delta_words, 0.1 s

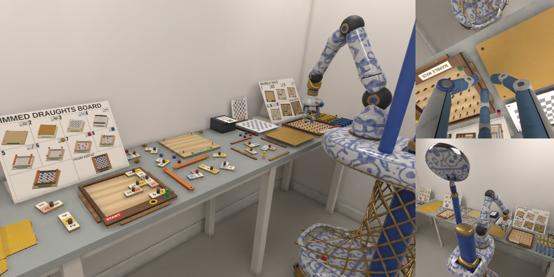R 604 437 1484, 0 100 0, -97 0 24, 25, tips 0 -20 146, 18 10 146, -18 10 146. Base. Camera 542, 1 36 93, 100 -3 0

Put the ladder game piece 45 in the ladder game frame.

R right 0 open 1i501500500m500500500 B506448500
